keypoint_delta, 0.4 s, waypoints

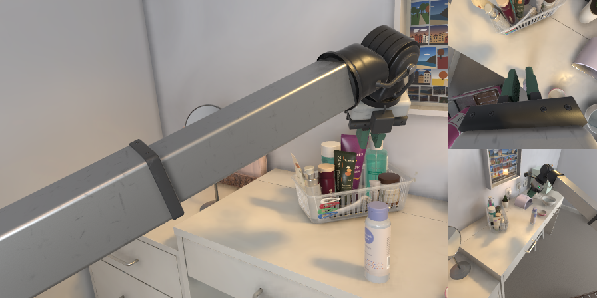R 247 242 744, 2 87 50, 100 1 -4, 16. Camera 509, -3 31 95, 99 10 0

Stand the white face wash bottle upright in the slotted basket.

R497574420446499502554500497
